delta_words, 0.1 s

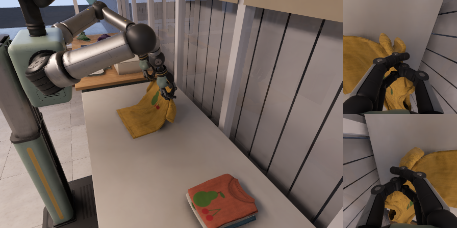R 5 559 1027, 30 94 15, -85 34 -41, 0, tips 0 6 139, 23 -11 139, 0 17 149, -23 -8 140. L -114 561 1270, 30 94 15, 84 -33 43, 0, tips 0 -5 140, 23 10 139, 0 -14 149, -23 8 140. Base. Camera 754, 0 55 83, 100 -1 0

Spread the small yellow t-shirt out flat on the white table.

R right 0t500517488i500499499m500470487r500496498 L right 0t500481486i500500500m500527488r500504498 B500500500
